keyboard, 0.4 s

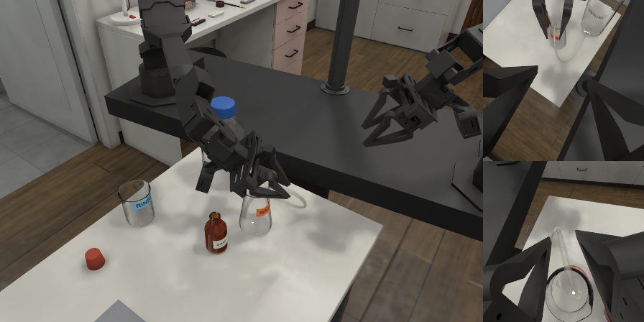R 79 494 529, 74 67 -9, -11 -2 -99, 33. L 226 379 549, -59 80 5, 24 12 96, 66. Camera 1408, 0 63 78, 100 0 0

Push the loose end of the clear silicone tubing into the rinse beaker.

R> d4 f5 s2 x32
